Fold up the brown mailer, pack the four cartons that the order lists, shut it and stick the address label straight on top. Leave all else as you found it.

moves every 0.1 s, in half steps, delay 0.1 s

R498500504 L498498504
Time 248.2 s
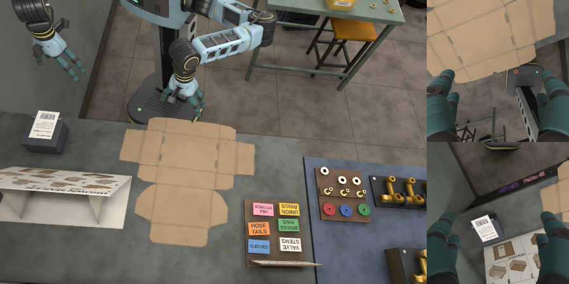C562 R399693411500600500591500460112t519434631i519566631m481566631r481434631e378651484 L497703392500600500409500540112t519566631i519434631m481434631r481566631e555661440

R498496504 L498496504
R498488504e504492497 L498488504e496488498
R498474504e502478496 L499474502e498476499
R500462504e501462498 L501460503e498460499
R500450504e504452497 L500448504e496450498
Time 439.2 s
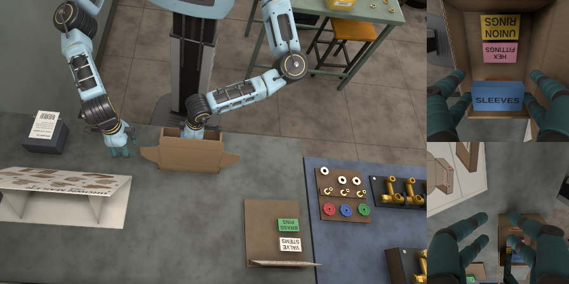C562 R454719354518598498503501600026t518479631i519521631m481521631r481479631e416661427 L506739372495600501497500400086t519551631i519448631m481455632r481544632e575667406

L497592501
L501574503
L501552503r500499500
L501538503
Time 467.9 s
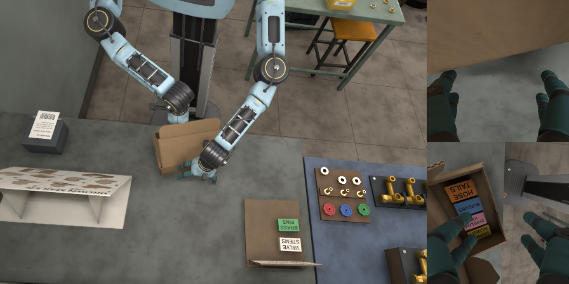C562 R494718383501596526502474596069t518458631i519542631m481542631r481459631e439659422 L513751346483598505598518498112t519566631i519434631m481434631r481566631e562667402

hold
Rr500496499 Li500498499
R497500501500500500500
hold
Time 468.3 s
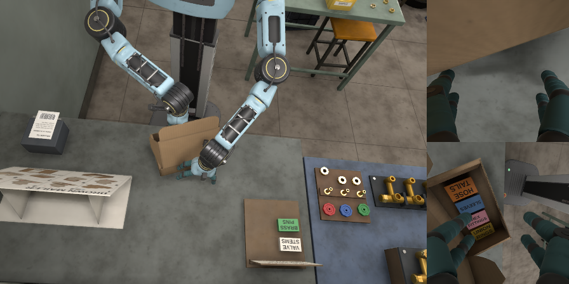C562 R494718383501597526502474597069t518458631i519542631m481542631r481457631e439659422 L513751346483598503598518498112t519566631i519433631m481434631r481566631e563667402

Rr500498500
hold
R495500506494496499500t500511500i500489500m500489500r500511500 Lt500489500i500511500m500511500r500489500
R492502516483490499500t500512500i500487500m500488500r500513500 Lt500488500i500513500m500512500r500488500
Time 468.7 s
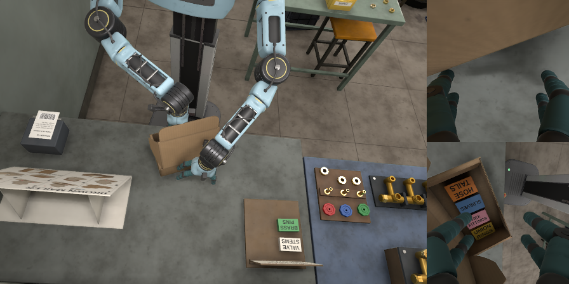C562 R494718383501597525502475597064t518460631i519540631m481540631r481458631e438659423 L513752346482598503598518498112t519563631i519435631m481436631r481563631e563667402

R487506527473486496500t500512500i500488500m500488500r500512500 Lt500489500i500512500m500511500r500489500
R484508534469484496500t500512500i500488500m500488500r500512500 Lt500489500i500511500m500511500r500490500
R483508536467482495500t500507500i500489500m500489500r500512500 L505496504t500489500i500512500m500511500r500489500e502494496
R485508535465480494500t500505500i500495500m500495500r500506500 L517492506t500489500i500512500m500511500r500489500e517490497
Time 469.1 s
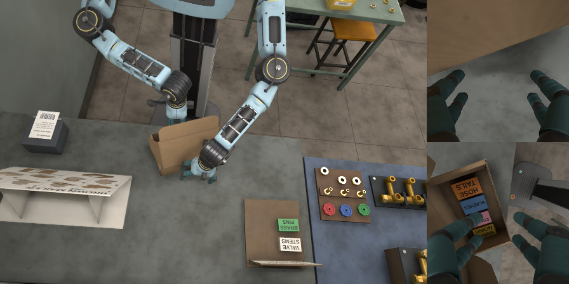C562 R492720387501600508493492599033t518475631i519525631m481525631r481473631e427662425 L513752346483598503598517497080t519547631i519451631m481451632r481549632e563667402

R486508533466480493500t500504500i500496500m500496500r500505500 L540486510t500491500i500511500m500511500r500490500
R486510533466480493500t500503499i500497499m500496499r500503499 L571476518t500496500i500505500m500504500r500496500
R486512533465482494500t500507498i500489497m500488497r500511497 L594466525t500497500i500504500m500504500r500496500
R489514532465482494500t500502500i500498500m500497500r500502500 L606460533i500503500
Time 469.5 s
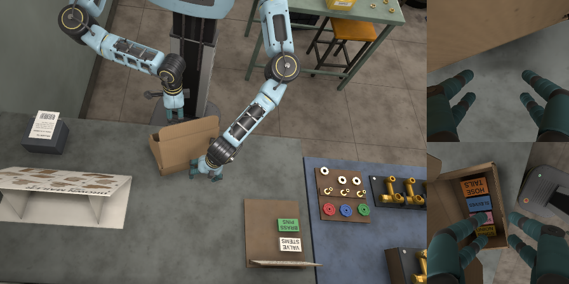C562 R489722392506599485480516597020t518482630i519517630m481517630r481482630e416664428 L525748349483598502598517497063t519539631i519460631m481460631r481540632e575664404

R488518530465482494500t500505499i500493498m500493498r500507498 L608458538t500493499i500511499m500511499r500489499
R487524527467482495500t500497501i500504501m500505501r500497501 L607456540t500498500i500504500m500503500r500497500
R489532523469486494500i500504501m500505501r500497501 L606456542t500501500i500499500m500499500r500500499
R492538516474488494500 L605452539499500502500m500497500r500503500
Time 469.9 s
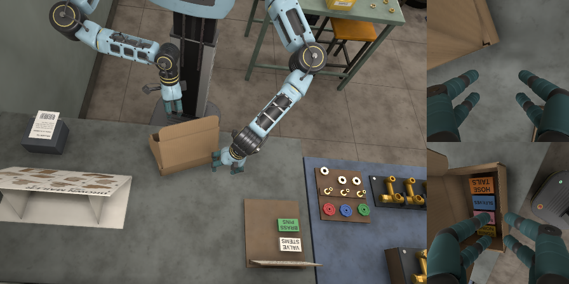C562 R488726396511594467472535589023t518480631i519519630m481519630r481481630e409666433 L544740355482598501598518498056t519537631i519465631m481463631r481536631e593658411

R497542507478492494500 L604446532496502505500
R500546500483496494500 L602438522492502507500i500498500
R500546496486498496500 L596436512489502510500
R499546493490500498500 L585438507488502512500
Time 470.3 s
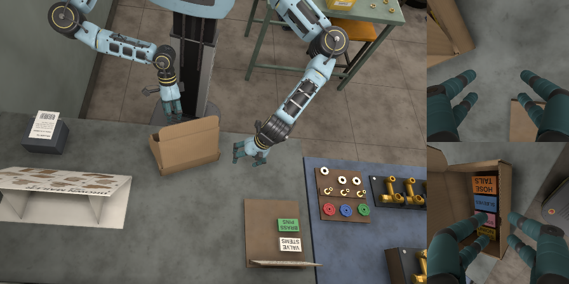C562 R488733396514590459470544585025t518479631i519520631m481521631r481479631e407669436 L559732358479598497598521496059t519538631i519463631m481462631r481538631e607651422

R499538493492500498500 L563450503490502511500
R499524497 L537468502
L514486502496500503500
hold
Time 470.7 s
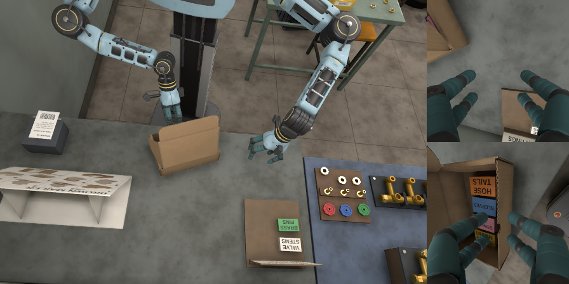C562 R488738394515588456471547583025t518479631i519521631m481521631r481479631e408672437 L567725358474596493596526494059t519538631i519462631m481462631r481538631e612647428

L499498502
hold
L497498505t500495500i500505500m500505500r500495500
R489484499 L487490532498498495500t500488500i500512500m500512500r500488500
R477468493499504497500 L474482563496496489500t500488500i500512500m500512500r500488500
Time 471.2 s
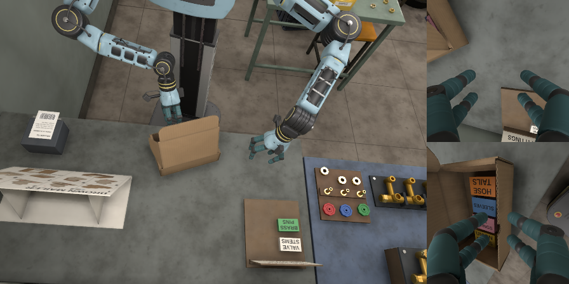C562 R488737394515588456471547583025t518479631i519521631m481521631r481479631e407671437 L567725359475596492597525494050t519533631i519467631m481467631r481533631e613646429

R467458486502516490500 L463476587495496487500t500488500i500512500m500512500r500488500
R463460480508530484500 L461474596494496484500t500496499i500506499m500506499r500494499
R462468473511544477500 L460474598494496484500t500496500i500503500m500504500r500496500
R464478469513554473500 L460474598495496482500t500495498i500506498m500507498r500493498
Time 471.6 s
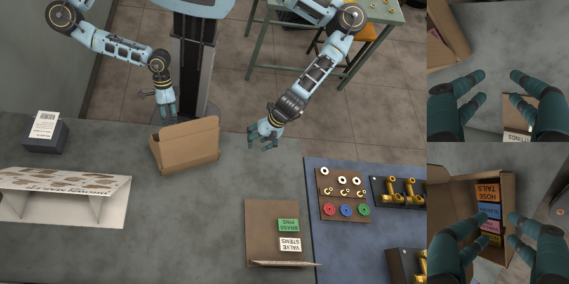C562 R482731391516589457487545588025t518479631i519521631m481521631r481479631e402669439 L561721374484598488599516496030t519523631i519477631m481477631r481523631e617641436

R466484468514558471500 L455474594495494482500t500489497i500515495m500515495r500485495
R468490469515562469500 L448474590496494485500t500499500i500503500m500503500r500497500
R470490470515562469500 L435476580495496487500t500503502i500497502m500496502r500504502
R469492472515562469500 L423480565497496488500t500505502
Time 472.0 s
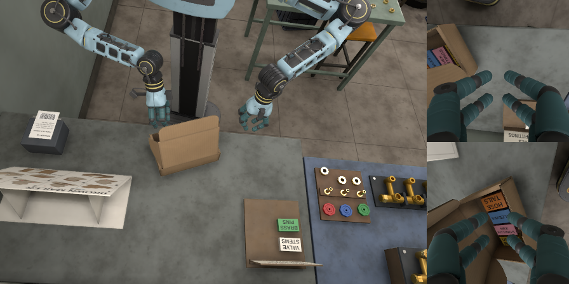C562 R477729385517590459526536589025t518479631i519521631m481521631r481479631e400670442 L553717389494599485600506499019t519519630i519483630m481483630r481517630e618640438

R469492472515560469500 L409484547498498490500e464538432
R470492470515560469500 L402488529497498492500m500498500r500502500
R474490466515560469500 L417494511493498492500
R480488462515558469500 L440502496488498492500
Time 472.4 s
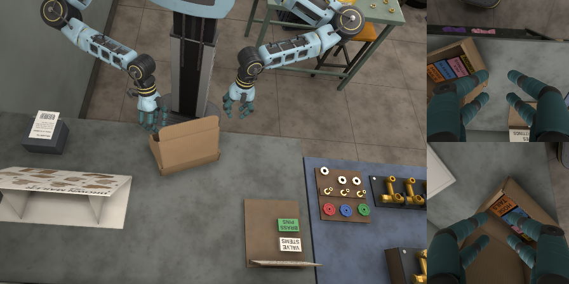C562 R472728380519590461562520576025t518479631i519521631m481521631r481479631e399672444 L538715395500598482600500501025t519521631i519479631m481479631r481521631e611647426

R497484459511544477500 L467512482484500492500
R515482459507528486500 L486518473479500492500
R530480456 L498522468477500493500
R538482454499506497500 L501522465475500492500
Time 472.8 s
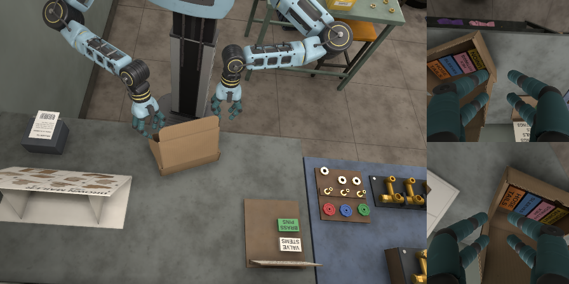C562 R474725372521590462577509563025t518479631i519521631m481521631r481479631e403673442 L534718390504596472600496501025t519521631i519479631m481479631r481521631e606652421

R538480454 L502522463475500492500
R537482455 L503524466476500491500
R526486468 L503520475
L502516486m500496502
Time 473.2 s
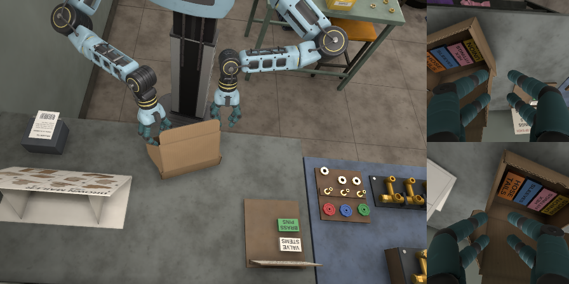C562 R479722366521590461578509562025t518479631i519521631m481521631r481479631e410672436 L534720385508591460600492502025t519521631i519479631m481482629r481521631e604655420

Lm500495503
hold
L498498504498500499500m500498501
Lm500501500
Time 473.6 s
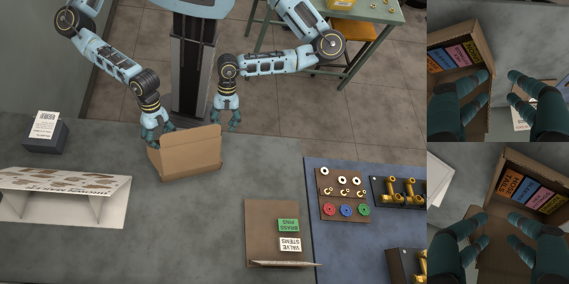C562 R480722364521590461578509562025t518479631i519521631m481521631r481479631e411672435 L535722383509591458600491502025t519521631i519479631m481478632r481521631e603655419

Lm500501499
Lm500501499
R497502512 L496502498500502500500
R493510532 L492508489496506498500
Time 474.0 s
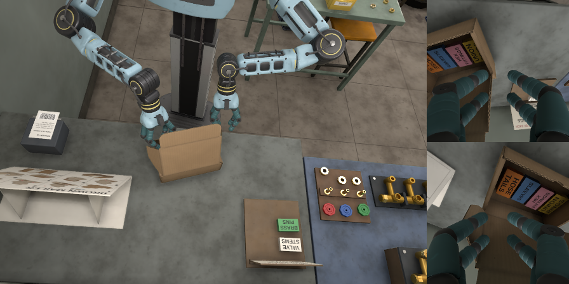C562 R480722364521590461578509562025t518479631i519521631m481521631r481479631e411672436 L535722383509590458600491502025t519521631i519479631m481479631r481521631e603655419

R485516550 L488510483494508499500
R474520554499500502500 L486510478494508499500
R461518539497498501500 L487506476494506499500
R448518517496498500500 L489500472
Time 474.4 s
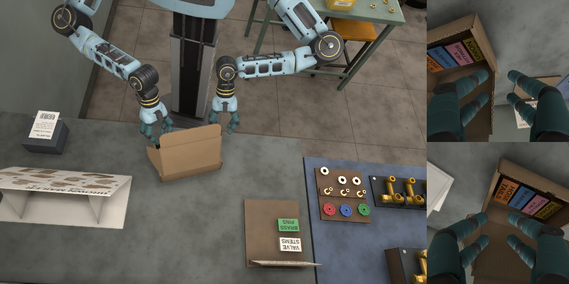C562 R477725372520590460578510562025t518479631i519521631m481521631r481479631e405674441 L533724380508589455600490498025t519521631i519479631m481479631r481521631e601656418

R436516499495498502500 L493494468498502499500
R433516488495500502500 L496490467
R440512487495500502500 L497490474
R461506493 L498494486
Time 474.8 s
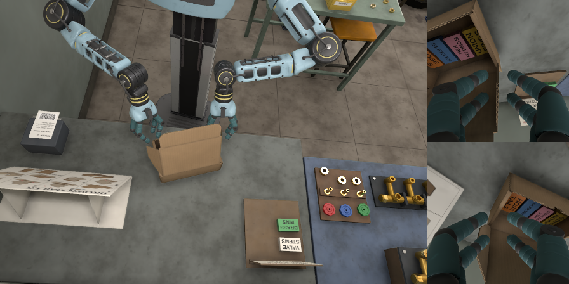C562 R467727371520589458577512562025t518479631i519521631m481521631r481479631e399673445 L532723374508588454599490497025t519521631i519479631m481479631r481521631e600656417

hold
L500498500
hold
hold
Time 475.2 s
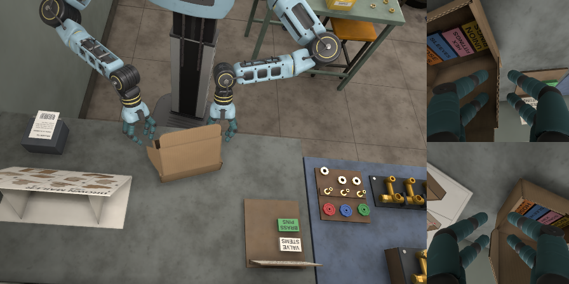C562 R464728370520588457577513562025t518479631i519521631m481521631r481479631e398673446 L532722373508588454599490497025t519521631i519479631m481479631r481521631e600656416

hold
hold
hold
R501500503
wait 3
R495492487500484504500
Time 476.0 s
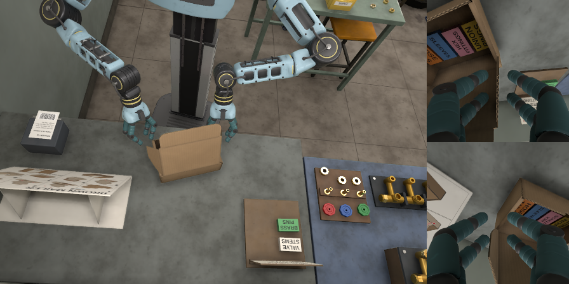C562 R464728370520588457577513562025t518479631i519521631m481521631r481479631e398673446 L532722373508588454599490497025t519521631i519479631m481479631r481521631e600656416

R492486470498468508500
R495482460498462513500
R503482457498466510500
R515484463498478508500
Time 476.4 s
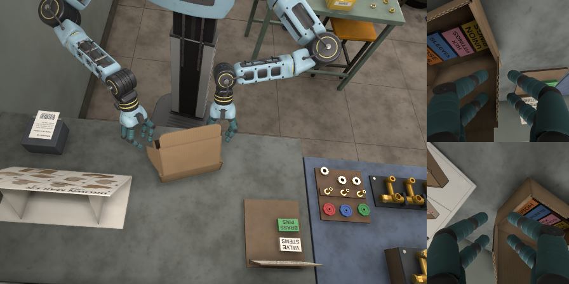C562 R464726364522589461564517575025t518479631i519521631m481521631r481479631e399669442 L532722373508588454599490497025t519521631i519479631m481479631r481521631e600656416

R530484470
R537484473
R541486475
R542486473
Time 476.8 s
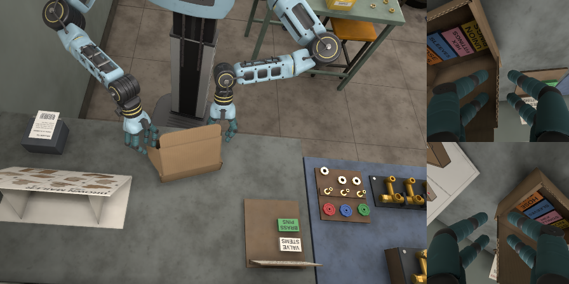C562 R470723358522590462560519578025t518479631i519521631m481521631r481479631e405668436 L532722373508588454599490497025t519521631i519479631m481479631r481521631e600656416

R539486474
R527490484
hold
hold
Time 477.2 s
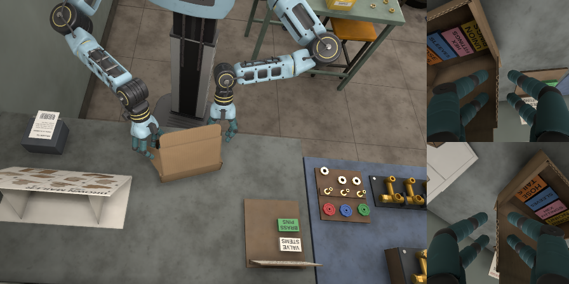C562 R475722355522590462560519578025t518479631i519521631m481521631r481479631e411668433 L532722373508588454599490497025t519521631i519479631m481479631r481521631e600656416

hold
hold
hold
Rt500505500i500496500m500496500r500504500 Lt500495500i500505500m500505500r500495500
R499498502
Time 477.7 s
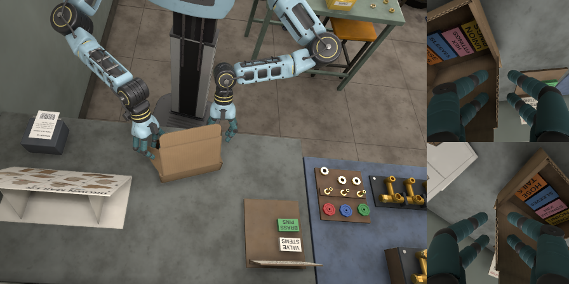C562 R475722355522589461560519578024t518480631i519520631m481520631r481480631e411668433 L532722373508588454599490497023t519520631i519480631m481480631r481520631e600656416

Rt500505500m500496500 Lt500495500i500506500m500505500
Rt500505500i500496500m500496500r500504500 Lt500495500i500506500m500505500r500495500
Rt500505500i500496500m500496500r500504500 Lt500495500i500505500m500505500r500495500
Rt500505500m500496500 Lt500495500i500506500m500505500r500495500
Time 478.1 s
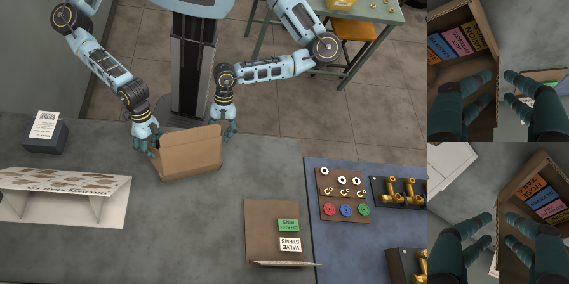C562 R475722355522589461560519578013t518486631i519516631m481516631r481484631e411668433 L532722373508588454599490497011t519514631i519486631m481485631r481515631e600656416

Rt500505500i500496500m500496500r500504500 Lt500495500i500506500m500505500r500495500
Rt500505500i500496500m500496500r500504500 Lt500495500i500506500m500505500r500495500
Rt500505500m500496500 Lt500495500i500505500m500505500r500495500
Rt500499500i500496500m500496500r500504500 Lt500499500i500501499m500505500r500495500
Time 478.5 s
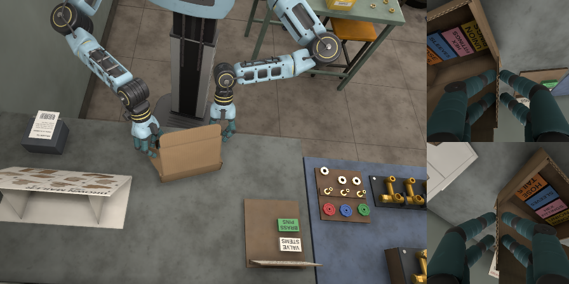C562 R475722355522589461560519578003t518492631i519511631m481511631r481489631e411668433 L532722373508588454599490497000t519508632i519492632m481490631r481509631e600656416

Ri500496501m500496501r500504501 Lt500498499i500503499m500501500r500499500
Rm500496500 Lt500492496i500512494m500510495r500491495
Ri500495500m500496500r500499500 Lt500486493i500521489m500518490r500483490
Rt500505498i500495497m500495497r500506497 Lt500483491i500526485m500524486r500478487
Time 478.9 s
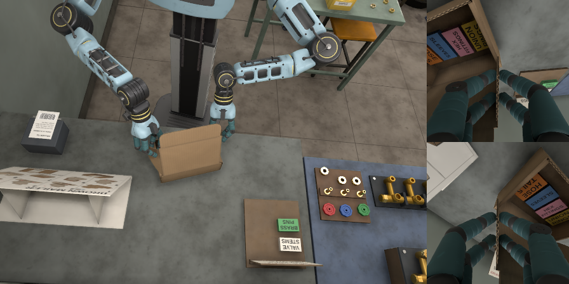C562 R475722355522589461560519578001t518490631i519508632m481507631r481490632e411668433 L532722373508588454599490497000t519507631i519493631m481492631r481507630e600656416

Rt500511495i500487492m500486492r500515492 Lm500523487
Rt500516492i500480488m500479487r500523487 Lm500522487
Rt500515492i500479487m500478487r500523487 Li500524486
R501498507500510496500i500479488 L501498503500504500500
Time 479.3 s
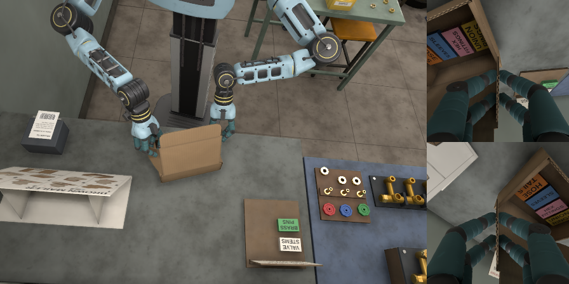C562 R475722355522589461560519578000t518493630i519506630m481506630r481492630e411668433 L532722373508589454599490497000t519507631i519493631m481493631r481506630e600656416

R504500511502520492500t500514493 L501498503501506498500
R507500512502534490500e503506504 L501498503500500500500
R511500514504544486500r500522488 L498498504499492502500
R513500515503554484500 L494498504499480506500
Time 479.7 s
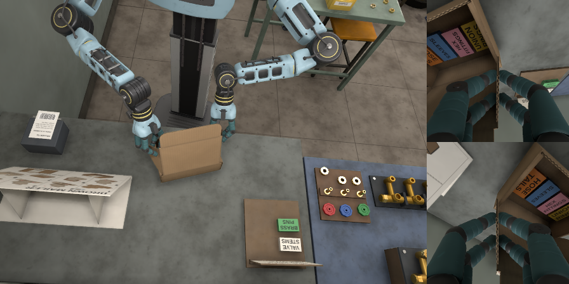C562 R476722356520589459573514567000t518493630i519506630m481506630r481493630e411669434 L532722373507589454599490497000t519507631i519493631m481493631r481506630e600656417

R515502516505562480500 L489498504498470508500
R515500514505562480500 L486498502497460512500
R516500512504558482500 L482498500494454513500
R514502513500550482500 L481500502491454514500
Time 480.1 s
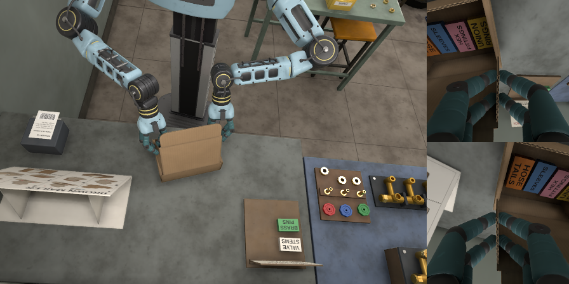C562 R479723358514588455594502534000t518493630i519506630m481506630r481493630e414673435 L530723373512588455598497521000t519507631i519493631m481493631r481506630e597659415

R511506514495544482500 L481504507487458514500
R507508519489536481500 L483508512481464511500
R503512521484530483500 L483510516475470506500
R500520524476518484500 L487516523471482500500
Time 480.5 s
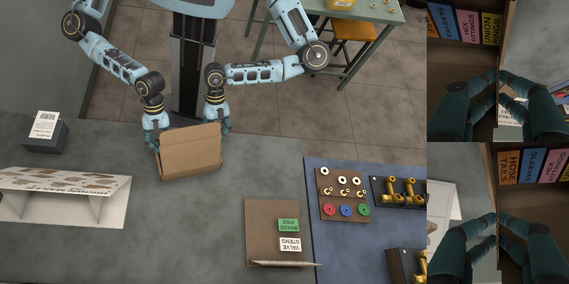C562 R480724361513583446599494514000t518493630i519506630m481506630r481493630e414677438 L528724374517584448591506540000t519507631i519493631m481493631r481506630e593663414

R494524526470508488500 L490522526468490493500e473530496
R493528528468502489500 L491524529467498491500
R492528527467500491500 L492526527468500489500
R491530524468498493500 L492526525469504490500
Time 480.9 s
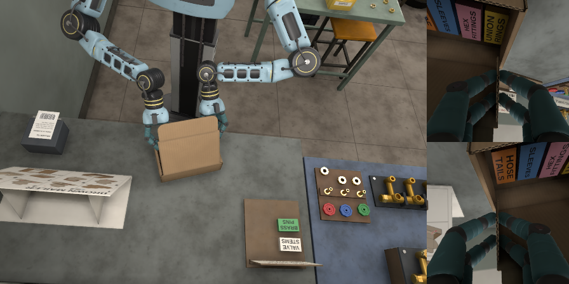C562 R479728364516571432599490514000t518493630i519506630m481506630r481493630e409683447 L526728378523572434591509541000t519507631i519493631m481493631r481506630e588669414

R491530523468496493500 L495526524470504488500
R491530523467494495500 L496528522471506486500
R491532520466492497500 L496528522470508484500
R490532517467490500500 L497528521472510484500
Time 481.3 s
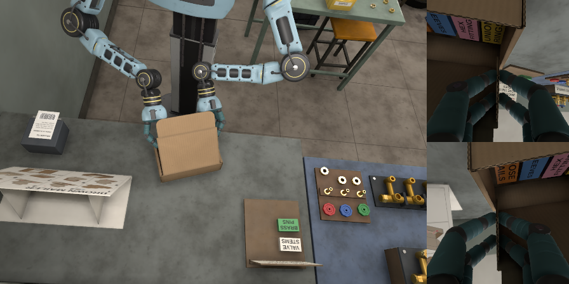C562 R478732367520558421598490518000t518493630i519506630m481506630r481493630e406687456 L526732381525559423593508537000t519507631i519493631m481493631r481506630e583674415

R490530515468490502500 L499528520475510484500
R494528517471492504500 L505524513477512483500
R497524521477498507500 L509520509483516485500
R504514524484508506500 L517512501490520489500
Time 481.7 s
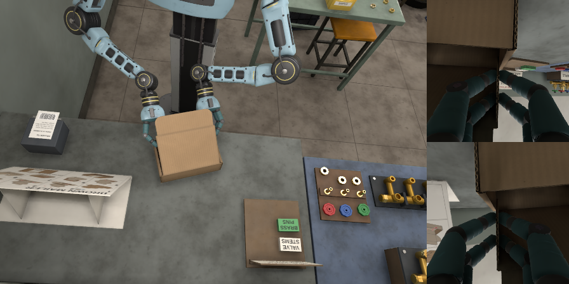C562 R477737369523545413597496523000t518493630i519506630m481506630r481493630e407691463 L526737383524545414596503529000t519507631i519493631m481493631r481506630e580678416

R510508529491516505500 L523504493494524493500
R519502531496522503500 L528500489499526497500
R520502532499524502500 L528498487500526500500
R520500532500526500500 L525498485500524500500e543460498
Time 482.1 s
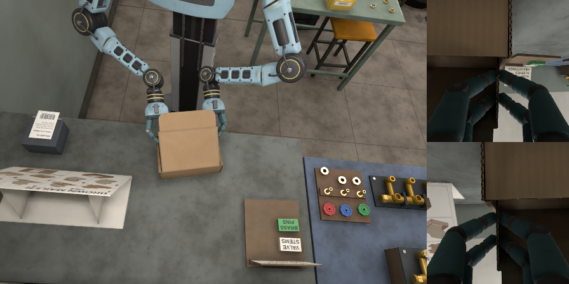C562 R479737374511542410599498511000t518493630i519506630m481506630r481493630e412696467 L531738380511543410599501513000t519507631i519493631m481493631r481506630e587674416

R519500529500524500500 L522498486500522500500
R512500521500518500500 L515498492500516500500
hold
hold
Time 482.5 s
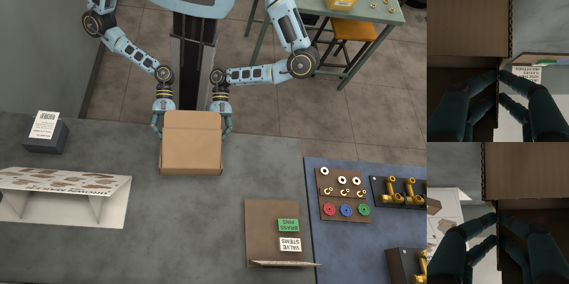C562 R481737377502542409600498502000t518493630i519506630m481506630r481493630e418698469 L533738379503543410600501504000t519507631i519493631m481493631r481506630e592669417

hold
Rm500477486r500521488
hold
Rt500507497i500490495m500488494r500511495 Lt500492496i500513494m500512494r500489495
Rt500501500i500501500m500501500r500501500 Lt500499500i500501500m500501500r500501500
Rt500498500i500502500m500502500r500498500 Lt500502500i500498500m500498500r500502500
R499500502t500496500i500504500m500504500r500496500 Lt500504500i500496500m500496500r500504500
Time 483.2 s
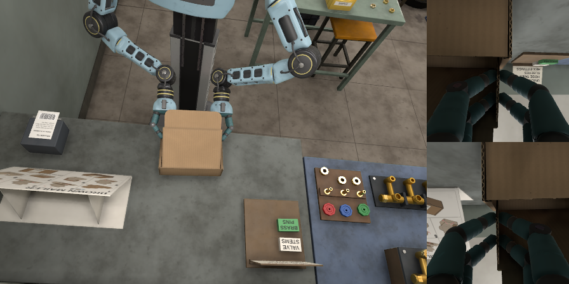C562 R481737378502542409600498502001t518491631i519508630m481508631r481491631e418698469 L533738379503543410600501504000t519509631i519492632m481491631r481508631e592669417

Rt500489500i500511500m500511500r500489500 Lt500510499i500489499m500490499r500510499
Rt500487500i500512500m500513500r500488500 Lt500514499i500487499m500488500r500513500
Rt500491500m500509500r500491500 Lt500509500i500490500m500491500r500510501
Rt500497500i500505500 Li500495500r500505501
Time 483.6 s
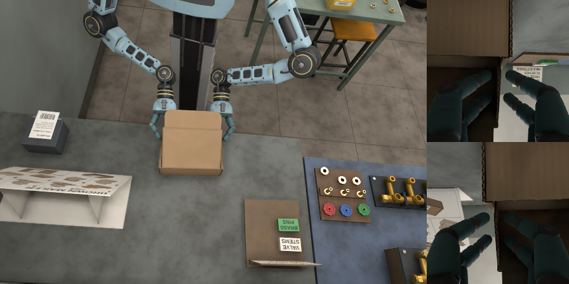C562 R481738377502542409600498502024t518479631i519519630m481519631r481481631e418698469 L533737379503543410600501504024t519521631i519481631m481481631r481519631e592669417

hold
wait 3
R499492517 L499492517t500512500i500488500m500488500r500513500
R500484533 L498484532t500523500i500476500m500476500r500525500
R498480546e481498517 L497478543t500533500i500466500m500466500r500534500
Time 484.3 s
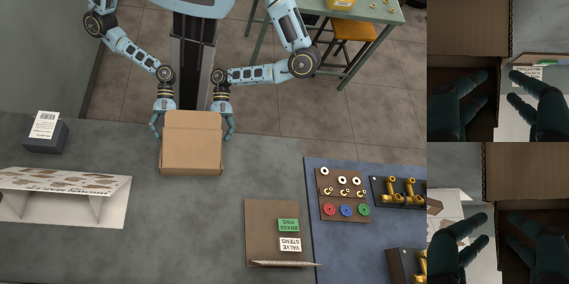C562 R481737379502542409600498501026t518479631i519521630m481521631r481479631e417698471 L533737380503543410600501504039t519528631i519473631m481473631r481527631e592669417

R499478548500500500500 L497478547t500533499i500469500m500469500r500531500
R498478550501498503500 L503478546t500522499i500475499m500475499r500524499
R497476552502496505500 L512480541
R495474562505488513500 L543488531i500493499r500507499e543486531
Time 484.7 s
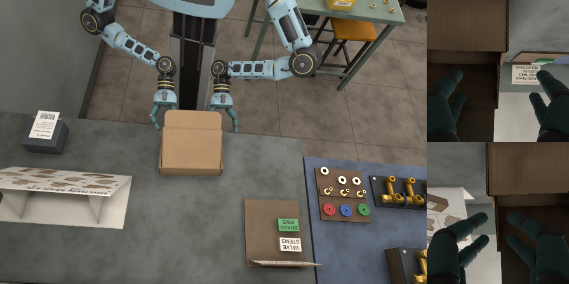C562 R481733387502542409600499502026t518479631i519521630m481521631r481479631e414698474 L533733387503543410600501504110t519565631i519438632m481438632r481562632e594669419

R492470574509478522500 L576494518
R490468582513472528500 L598496504504500502500
R490466582515468534500 L599494492513502502500
R497462572518460542500 L575482469529502505500
